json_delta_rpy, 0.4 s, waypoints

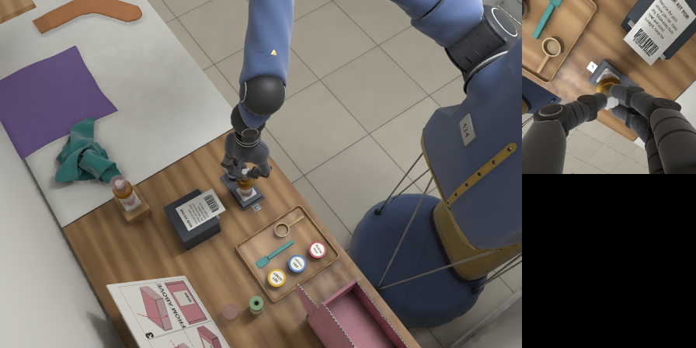R 672 -146 158, 5 -2 -100, 82 -56 6, 4, tips 0 -14 176, 15 11 178, -15 14 178. Base. Camera 753 412 1301, -9 -43 -90, -97 23 -1

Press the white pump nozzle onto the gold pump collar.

{"arm": {"position": {"x": -1.1, "y": 0.8, "z": -11.2}, "rotation": {"roll": -0.8, "pitch": -1.3, "yaw": 0.0}, "grip": 0.00, "thumb": {"thumb_x": 0.0, "thumb_y": 11.2, "thumb_z": -5.1}, "index": {"index_x": 0.0, "index_y": -8.4, "index_z": -3.3}, "middle": {"middle_x": 0.0, "middle_y": -9.4, "middle_z": -3.3}}, "base": {"forward": -0.1, "left": 0.0, "turn_left": 0.0}}
